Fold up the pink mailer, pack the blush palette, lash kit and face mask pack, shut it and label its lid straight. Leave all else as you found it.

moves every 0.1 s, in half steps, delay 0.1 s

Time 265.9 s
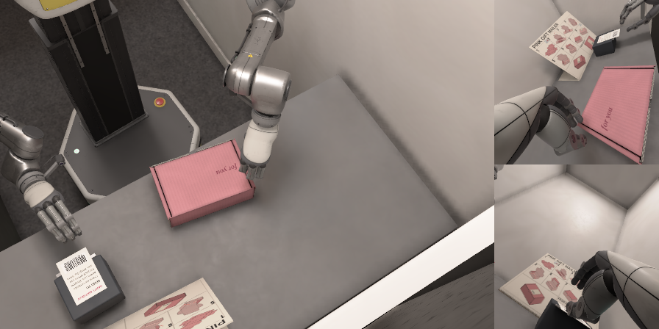C567 R411806333554542428524409465031t515527634i524575635m507575635r489576631e314777429 L517798378503599510522489597022t515468634i525431636m506431635r489430632e528768481

R479504493e505502509
R496500500500504500500e505502504
Re504504502
hold
hold
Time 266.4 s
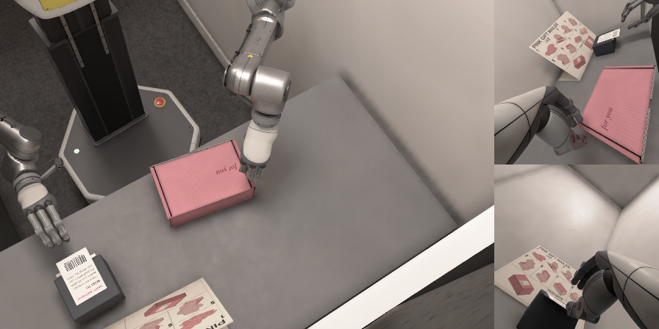C567 R407807331548542423522409464031t515527634i524575635m507575635r489576631e314777432 L517798378503599510522489597022t515468634i525431636m506431635r489430632e528768481

R500506500
R502520496
R505530493
R508532492
R504524495499500502500
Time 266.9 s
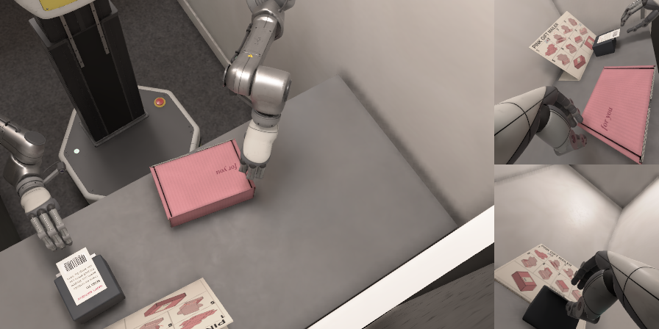C567 R408812330548542423522409464031t515527634i524575635m507575635r489576631e315778429 L517798378503599510522489597022t515468634i525431636m506431635r489430632e528768481

hold
R499500502
hold
hold
R504498495
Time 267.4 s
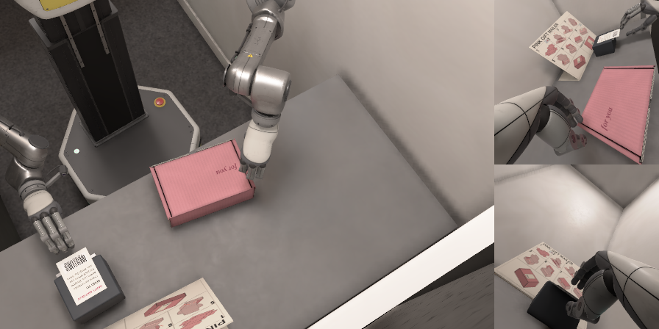C567 R408814329548542423523409464031t515527634i524575635m507575635r489576631e316779427 L517798378503599510522489597022t515468634i525431636m506431635r489430632e528768481

R511498483
R514498476500498500500
R515498474i500501500
R511498479t501503500i500497500m500496500r500496500
R507498488t501504500i500496500m500495500r500495500
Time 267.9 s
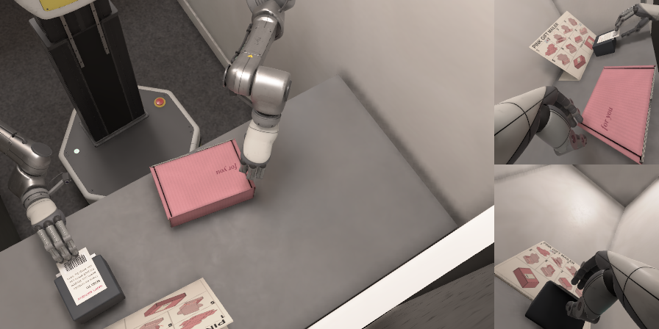C567 R411814323549542424523409464031t515527634i524575635m507575635r489576631e319780423 L517798378503599510522489597022t515468634i525431636m506431635r489430632e528768481

R504498495t501504500m500495500r500495500
Rt501503500i500496500m500495500r500495500
Rt500503500i500496500m500495500r500495500
Rt500503500i500496500m500495500r500495500
Rt500503500i500496500m500495500r500495500
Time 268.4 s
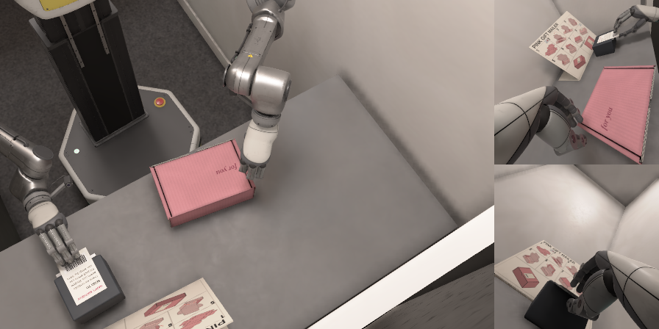C567 R412814322548543424523409464018t516532634i524568635m507566635r489567631e320781422 L517798378503599510522489597022t515468634i525431636m506431635r489430632e528768481

Rt500503500i500496500m500495500r500495500
Rt501503500i500496500m500495500r500495500
Rt501503500i500496500m500495500r500495500
Rt501504500i500496500m500495500r500495500
Ri500496500m500495500r500495500
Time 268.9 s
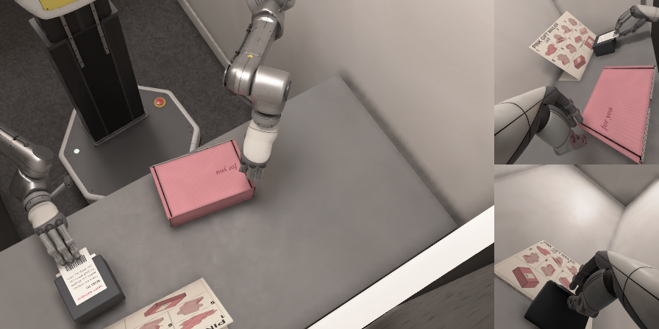C567 R412814322548543424523409464007t516537634i524562635m507559636r489560631e320781422 L517798378503599510522489597022t515468634i525431636m506431635r489430632e528768481

Rt501504500i500495500m500499499
Rt501503500i500495500m500500499
Rt501504500i500495500
Rt500504499i500498499m500496499r500496500
Rt501512496i499494497m499494498
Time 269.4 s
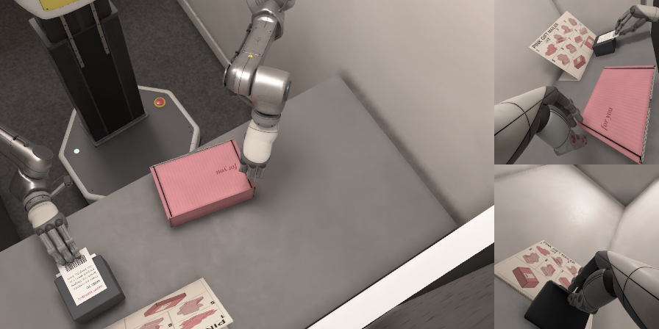C567 R412814322548542424523409464001t517541634i525557636m507558635r489556632e320781422 L517798378503599510522489597022t515468634i525431636m506431635r489430632e528768481

Rt502519492i498490495m499492497r500496498
Rt502519492r500495498
R500496500t502520492i498490496m500492497
R501492498t501519493r500496498
R502484496t501519493r500495498
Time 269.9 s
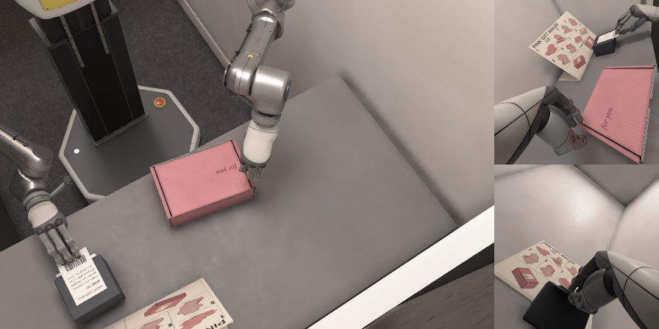C567 R412813322548542423523409465000t517542634i525555635m507556635r488554632e320781422 L517798378503599510522489597022t515468634i525431636m506431635r489430632e528768481

R505476493t501519492
R506470490t501519492e505502498
R507466488t501518492i498492496
R510460487t501518493
R510458487t501517494i497491496
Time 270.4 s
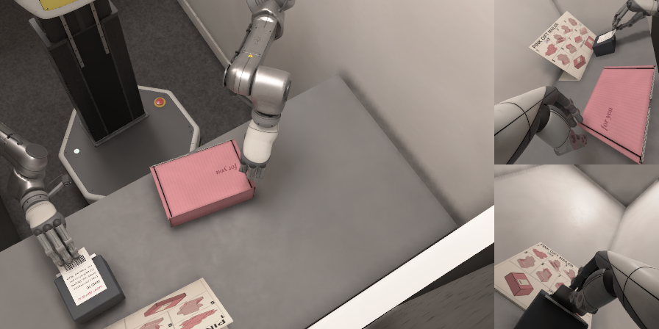C567 R414806319548543424524410464000t518544633i525555635m507555636r488551631e321781423 L517798378503599510522489597022t515468634i525431636m506431635r489430632e528768481

R509456489t500516494
R508456490t500516493i498489495
R506456490t500516493e525512513
R506458492t500516494e514506502
R503458497499500497500t500516494e489496485
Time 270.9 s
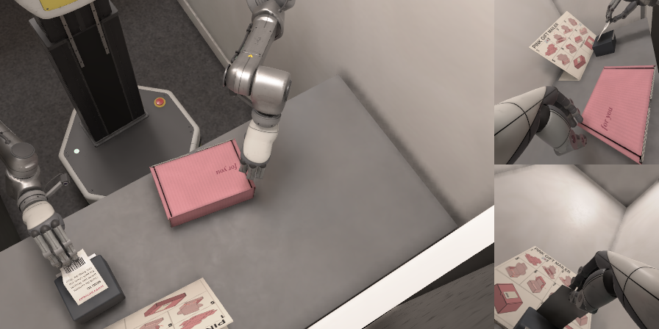C567 R416795316548543424523410464000t518544633i526556635m507555636r488549630e327784428 L517798378503599510522489597022t515468634i525431636m506431635r489430632e528768481

R500458500t500516494m499493496e469486470
R497470501t500514494i497491496e474486474
Rt499512496i497492497m499494497e490492487
R499496502t499510496i497493497m500495497
R501498503t499510496
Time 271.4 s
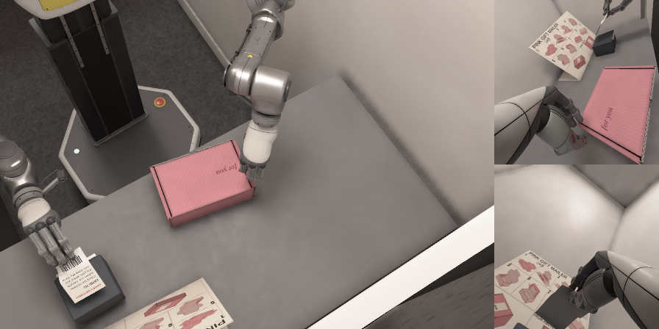C567 R416788315549542423522409464000t518544633i525556635m506555636r488549630e322782424 L517798378503599510522489597022t515468634i525431636m506431635r489430632e528768481

Rt499510496
R519498521500502500500t499510496m499495498
R549494549500504500500t499511496e522512514
R571492569499506502500t499511496e539520525
R577492576499508502500t499512496m500495497
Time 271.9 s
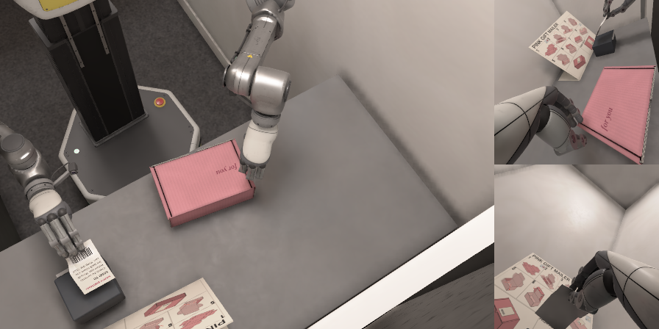C567 R423787322547542422522409464000t517543633i524556635m506555636r488549630e324783425 L517798378503599510522489597022t515468634i525431636m506431635r489430632e528768481

R575494575500506500500t499513495i499492497
R574496572500506500500t499514495i499491496m500494497
R574496572500506500500t499515494i498490496e558520533
R574496572500506500500t499516494e544514503
R574498572501506498500t499516494e540512488
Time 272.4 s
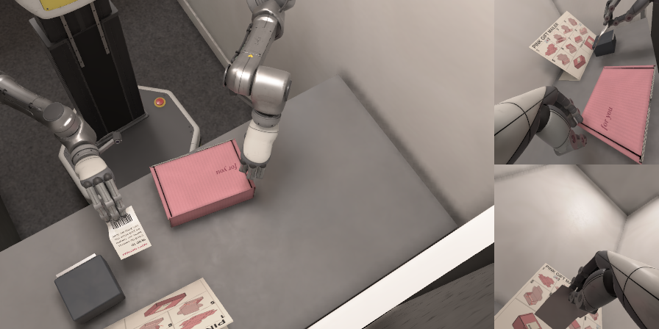C567 R444786341541542419520409462000t518544633i524556635m507555636r488549630e339789436 L517798378503599510522489597022t515468634i525431636m506431635r489430632e528768481

R572500571501508498500t499517494m499493497e544512477
R572502571500508500500t499516493i499489495m499493496e548512464
R574506572499506502500t499516493e552512454
R572508571500504500500t499516494m499492496e561510458
R571510569500504500500t499516494i497490496e567508489
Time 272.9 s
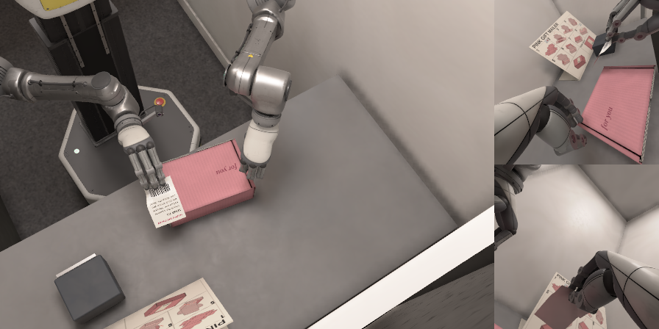C567 R464787361535542416517409462000t518544633i526555635m507555635r488549630e351792429 L517798378503599510522489597022t515468634i525431636m506431635r489430632e528768481

R571516569t499517494e572506519
R569524568t499517494e570504529
R548520551t499516493m499493496
R519508521t499516493i498489495
R500508504t498516493
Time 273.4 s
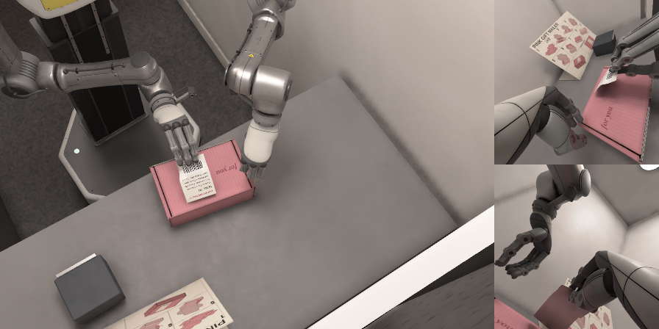C567 R481792377534542416516409462000t518544633i524556635m506555636r488549630e369793432 L518798379503599510522489597022t515468634i525431636m506431635r489430632e528768481

R494516500t498516493
R493526506t498516493
R491532516t498516493
R489534521t498517494
R489536521t498517494
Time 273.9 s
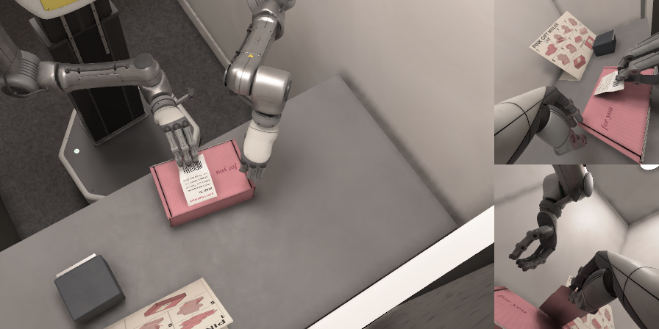C567 R480799379534542416516409461000t518544633i525555635m506554635r488549630e369793433 L518798378503599510522489597022t515468634i525431636m506431635r489430632e528768481

R490534518t498517494 L475502492
R492532514t498516493 L439510475
R492528508t498516493 L417516465
R494520504t498516493 L411518463
R497510503t498516493 L413520464
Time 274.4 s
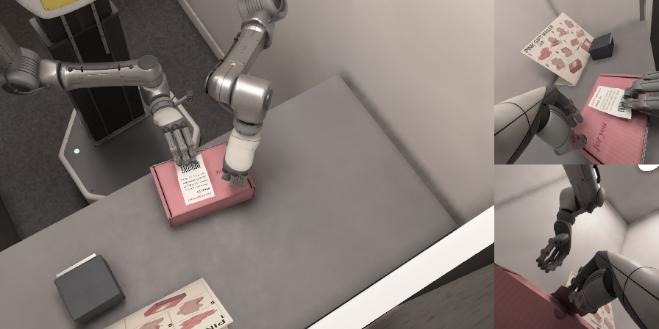C567 R478807382534542416516409461000t518544633i525556635m506554635r488550630e368793435 L505801373503599511522489597022t515468634i525431636m506431635r489430632e523771476

R497504501t498516494 L414522466
Rt497516494r500498499 L436518476
Rt497516494 L472506490
Rt497517494
Rt497517494
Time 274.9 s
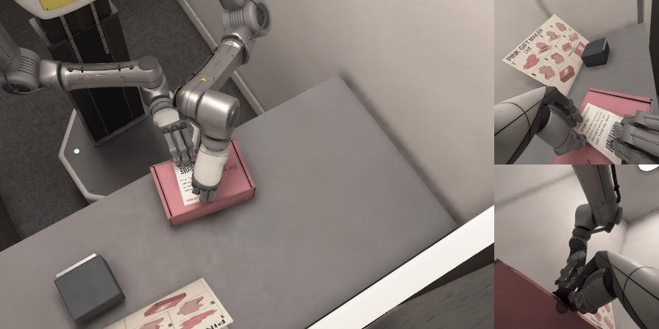C567 R478808383534542416516409461000t517543633i525556635m506554635r488550630e368793435 L490805366503599511522489597022t515468634i525431636m506431635r489430632e513775468

Rt497517494m500494497 L499498502
R498498499501498498500t497517493e498500488
R498500499501494498500t497517493r501497499
R498500499500492500500t497516493
R497500501500492500500t497516493
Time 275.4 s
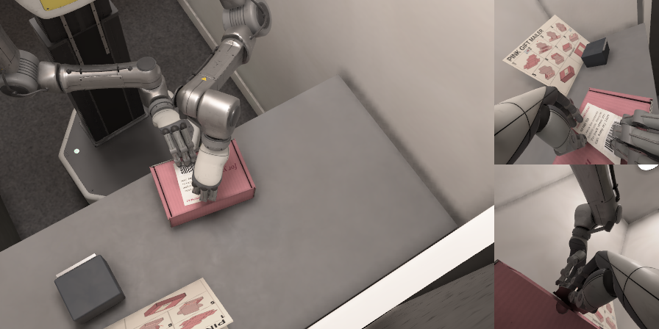C567 R478809382536542417517409462000t517544633i525556635m507554635r489550630e367793433 L490805367503599510522489597022t515468634i525431636m506431635r489430632e513775468

R497500501500494500500t497516493
Rt497517493
Rt497517494m499495498
Rt497517494
Rt497517494
R498500499t497517493
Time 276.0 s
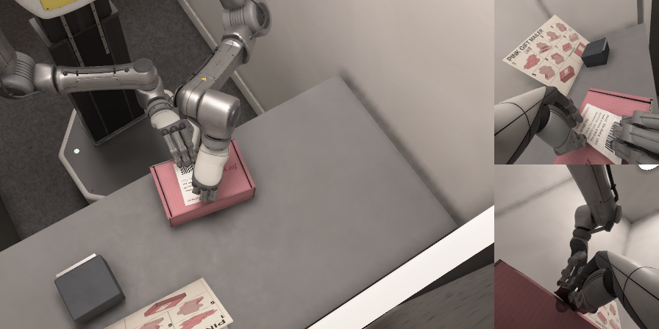C567 R478809383539542418519409462000t517543634i525556635m506554635r489549630e365793431 L490805367503599510522489597022t515468634i525431636m506431635r489430632e513775468

R494502498t497517493m500495497
Rt496514495i498491497m500496498
R496502500t495510496i498493497m500497498
Rt495510496
Rt495511496
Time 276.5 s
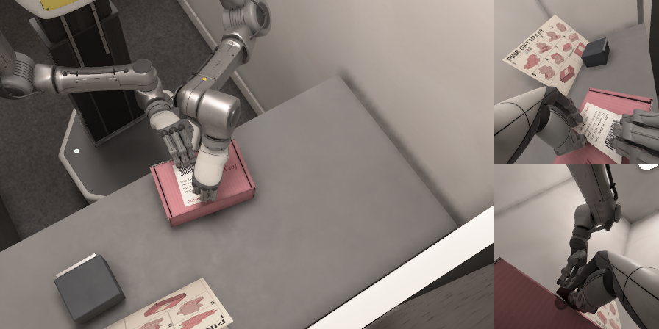C567 R478809382539542418519409462000t517543634i525556635m506554635r489549631e365793431 L490805367503599510522489597022t515468634i525431636m506431635r489430632e513775468

Rt495511496m500497499
Rt495511496
Rt495511496
R497500501500496500500t495511496m500498499
R497500501500494500500t495511496
